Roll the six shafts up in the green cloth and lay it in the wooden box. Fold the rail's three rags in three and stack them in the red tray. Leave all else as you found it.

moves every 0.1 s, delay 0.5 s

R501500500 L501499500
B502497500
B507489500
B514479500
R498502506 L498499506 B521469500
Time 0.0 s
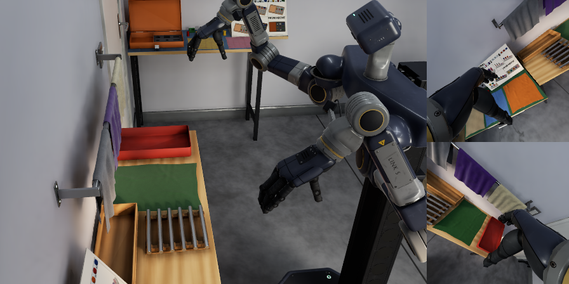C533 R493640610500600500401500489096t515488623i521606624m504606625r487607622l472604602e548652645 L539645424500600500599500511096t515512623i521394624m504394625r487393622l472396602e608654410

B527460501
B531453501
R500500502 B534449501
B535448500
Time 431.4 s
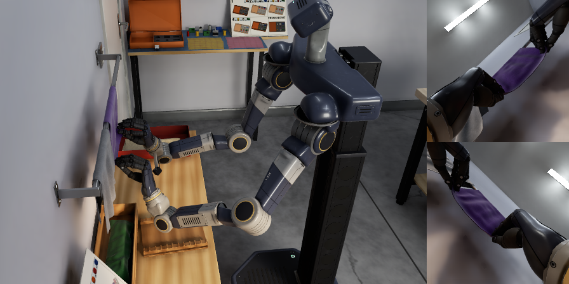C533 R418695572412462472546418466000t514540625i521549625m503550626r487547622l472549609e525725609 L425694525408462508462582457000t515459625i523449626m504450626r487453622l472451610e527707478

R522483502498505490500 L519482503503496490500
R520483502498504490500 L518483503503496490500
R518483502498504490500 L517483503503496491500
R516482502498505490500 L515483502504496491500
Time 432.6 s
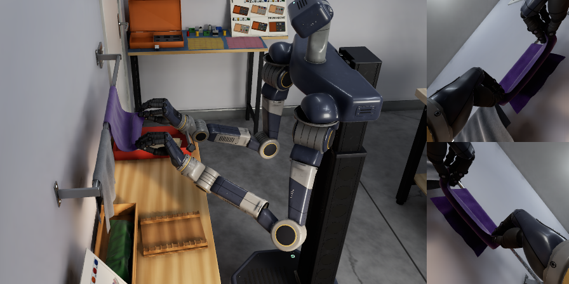C533 R438677574401500490504406467000t514541625i521550625m503550626r487547622l472549609e554734613 L444677527401500487504594467000t515459625i523449626m504450626r487453622l472451610e557726483

R507487503492499487500 L507488500508501489500
R507487503491498487500 L506489501511503488500
R506487503490497487500 L506488501512504488500
R506488503489496487500 L506488500513504489500
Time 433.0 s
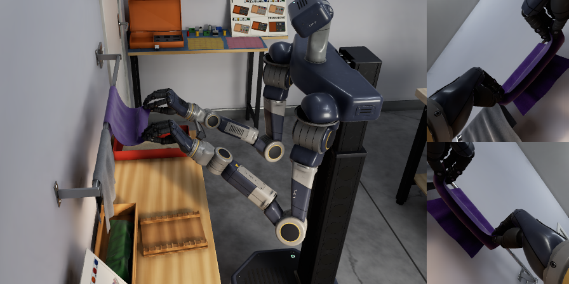C533 R443670575401515493488405470000t514541625i521550625m503550626r487547622l472549609e557732602 L448670528402515485519595475000t515458625i523449626m504450626r487453622l472451610e557729491

R505489502490496488500 L506489500512504490500
R505491502491496489500 L505491500511504491500
R504492502492497491500 L504493501509503493500
R503495501494498494500 L503495501507502495500
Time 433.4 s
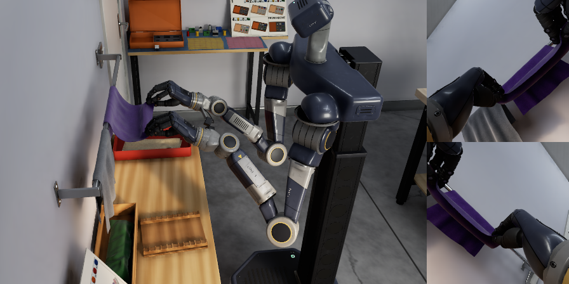C533 R446666575406533488470407481000t514541625i521550625m503550626r487547622l472549609e554728589 L451666528406533492534593488000t515458625i523449626m504450626r488453622l472451610e547722482

R502497501497498497500 L502497501
R501498502499499499500 L502498501501500499500
hold
hold
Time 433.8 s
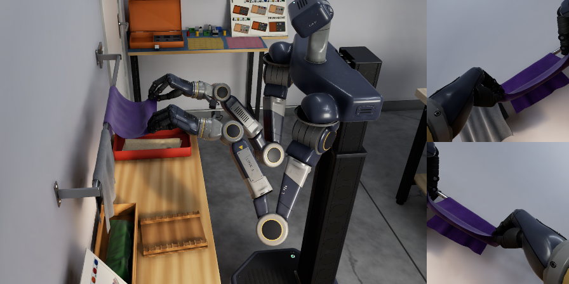C533 R448662575415546477454412492000t514541625i521550625m503550626r487547622l472549609e549721578 L453662528412546504547588502000t515458625i523449626m504450626r487453622l472451610e540717479

L501499501
B497500500
B487500500
B473500500
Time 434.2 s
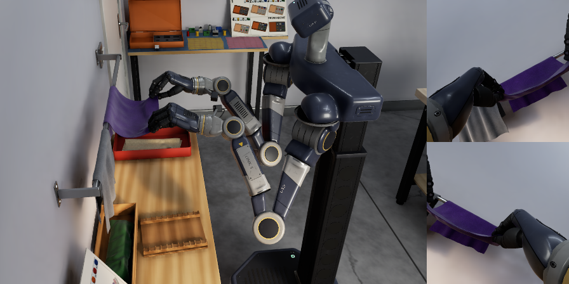C533 R448661575417549473451413494000t514541625i521550625m503550626r487547622l472549609e548719576 L454661528413549507550587506000t515458625i523449626m504450626r487453622l472451610e539716478

B460500500
B450500500
B442500500
B439500500
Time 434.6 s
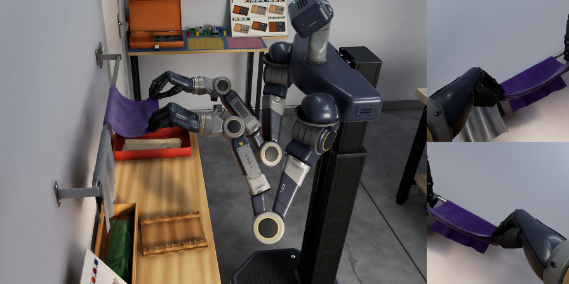C533 R449662575417550473450414494000t514541625i521550625m503550626r487547622l472549609e550719576 L454662528414550507550586506000t515458625i523448626m504450626r487453622l472451610e541716479

B441500501
B445500501
B452500500
B463500500
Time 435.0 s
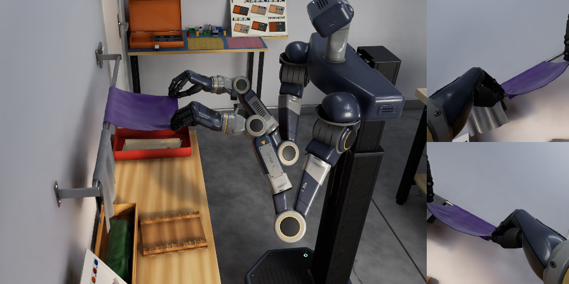C533 R471661578417549473451413494000t514541625i521550625m503550626r487547622l472549609e571719579 L477661531413549507550587506000t515458625i523448626m504450626r487453622l472451610e561716481

B476500500
B489500500
B498498501
B501493504
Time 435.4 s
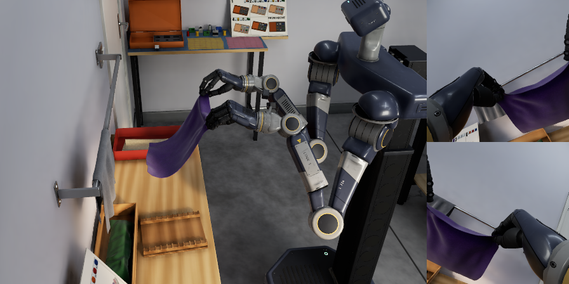C533 R495661580417549473451413494000t514541625i521550625m503550626r487547622l472549609e594719581 L501661533413549507550587506000t515458625i523448626m504450626r488453622l472451610e585716484

B500488507
B499483510
B499478512
B498473515
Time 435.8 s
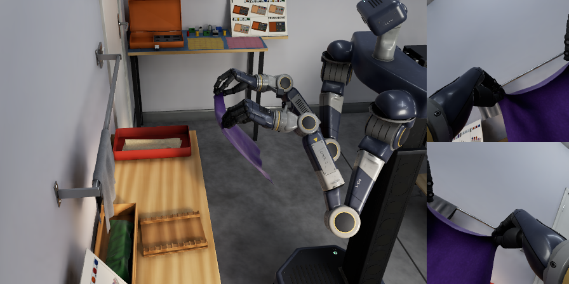C533 R502661581417549473451413494000t514541625i521550625m503550626r487547622l472549609e601719582 L508661534413549507550587506000t515458625i523448626m504450626r488453622l472451610e592716484

B498469518
B499464521
B499460523
B499456526
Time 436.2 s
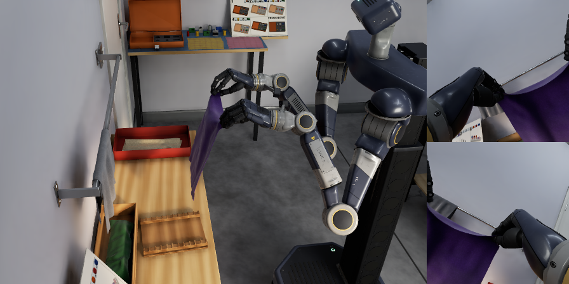C533 R501661584418549471451413493000t514541625i521550625m503550626r487547622l472549609e600719588 L508661537413549505549587507000t515458625i523448626m504450626r487453622l472451610e594716490

B498452528
B498447530
B498444532
B499441534
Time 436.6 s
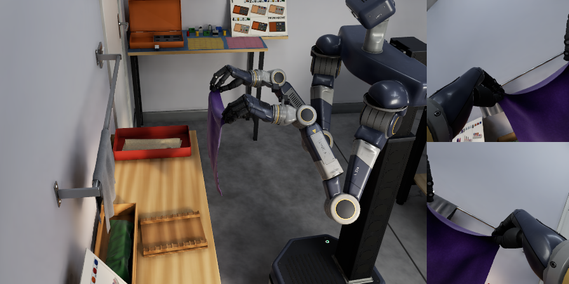C533 R499661591420549466451413489000t514541625i521550625m503550626r487547622l472549609e598719601 L509661544413549499549587511000t515458625i523448626m504450626r487453622l472451610e598716503

B499438536
B499435537
B499433538
B499431540
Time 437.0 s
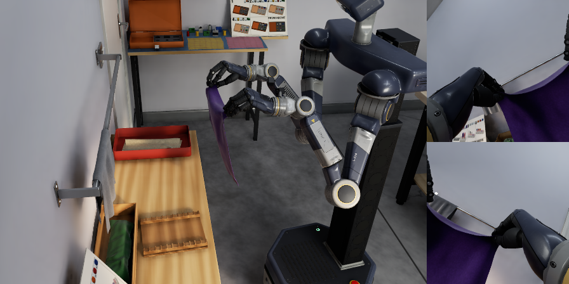C533 R496661601423549459453413485000t514541625i521550625m503550626r487547622l472549609e594719620 L510661555413549491548587515000t515458625i523448626m504450626r487453622l472451610e603716522

B498430541
B498428542
B499427542
B499426543
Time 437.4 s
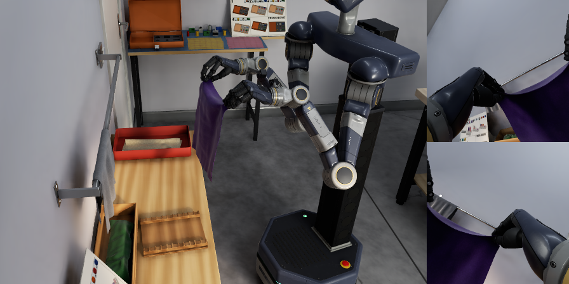C533 R491661613429549450454413480000t514541625i521550625m503550626r487547622l472549609e586719643 L510661569415549482546587520000t515458625i523448626m504450626r487453622l472451610e606716546

B499426543
B499426543
B499426542
B498427542
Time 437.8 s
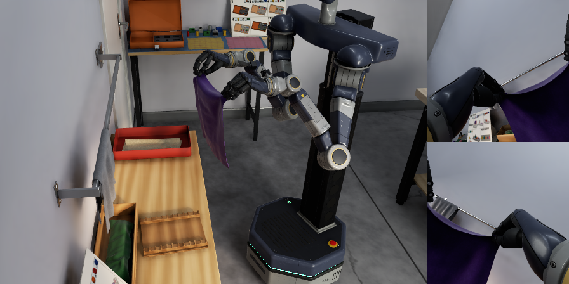C533 R485661623435549443457413475000t514541625i521550625m503550626r487547622l472549609e577719661 L509661582417549472543587525000t515458625i523448626m504450626r487453622l472451610e606716567

B498428541
B499430541
B499431540
B499433539
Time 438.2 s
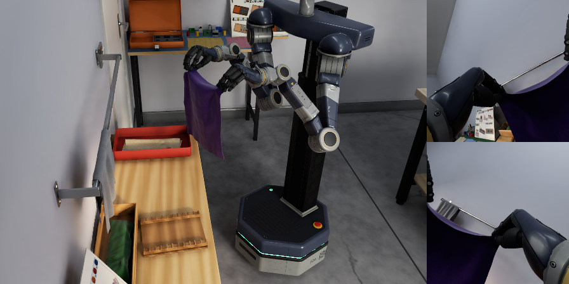C533 R474661636444549434461413469000t514541625i521549625m503550626r487547622l472549609e559719690 L504661599422549461539587531000t515458625i523448626m504450626r487453622l472451610e603716602

B499436537
B499439535
B498442533
B498445532
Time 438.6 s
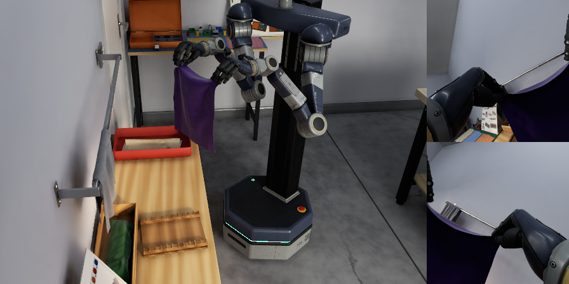C533 R465661646453549427465413464000t513541625i521549625m503550626r487547622l472549609e541719710 L499661613428549451535587536000t515458625i523448626m504450626r487453622l472451610e596716628

B498448530
B499452528
B499456526
B499460523
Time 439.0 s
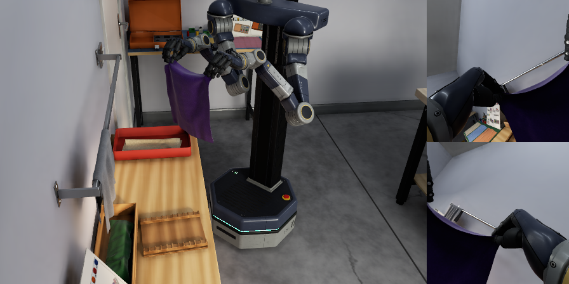C533 R455661654461549422469413461000t513541625i521549625m503550626r487547622l472549609e524719725 L492661625434549444531587539000t515458625i523448626m504450626r487453622l472451610e588716650

B498465520
B498469518
B499474515
B499479512
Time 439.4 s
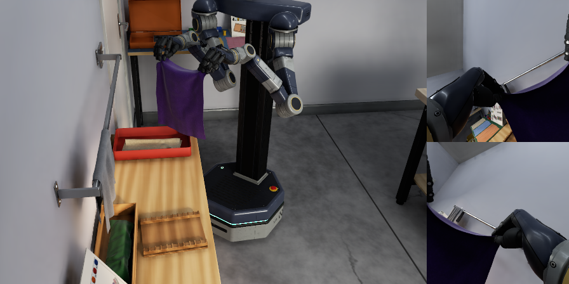C533 R446661659468549419473413458000t513541625i521549625m503550626r487547622l472549609e510719736 L486661633439549438527587542000t515458625i523448626m504450626r487453622l472451610e579716667

B499484509
B500489507
B500494504
hold
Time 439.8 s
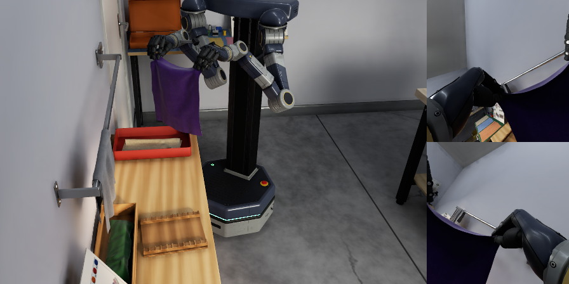C533 R441661662472549417475413457000t513541625i521549625m503550626r487547622l472549609e500719742 L482661639443549435525587543000t515458625i523448626m504450626r487453622l472451610e573716677

hold
hold
hold
hold
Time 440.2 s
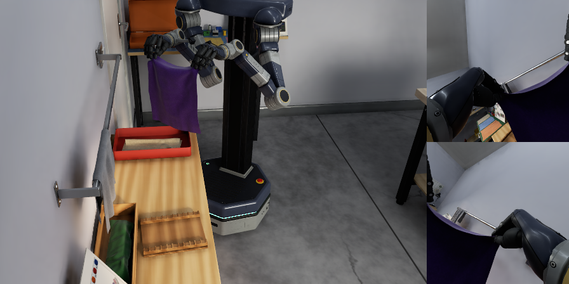C533 R439661663474549417476413456000t513541625i521549625m503550626r487547622l472549609e496719745 L481661640444549433524587544000t515458625i523448626m504450626r487453622l472451610e571716681

hold
hold
hold
hold
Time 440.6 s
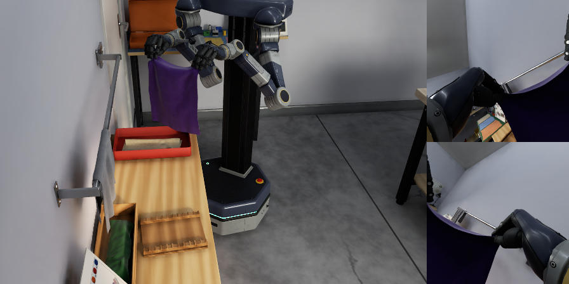C533 R439661663474549417476413456000t513541625i521549625m503550626r487547622l472549609e496719745 L481661640444549433524587544000t515458625i523448626m504450626r487453622l472451610e571716681

hold
hold
hold
hold
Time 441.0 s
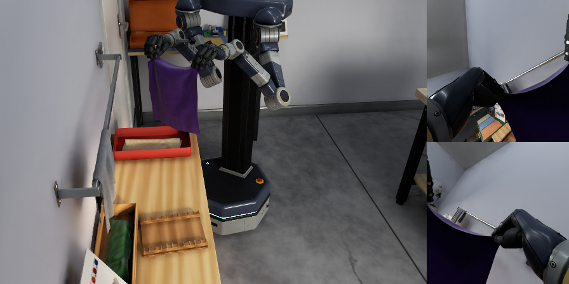C533 R439661663474549417476413456000t513541625i521549625m503550626r487547622l472549609e496719745 L481661640444549433524587544000t515458625i523448626m504450626r488453622l472451610e571716681

hold
hold
hold
hold
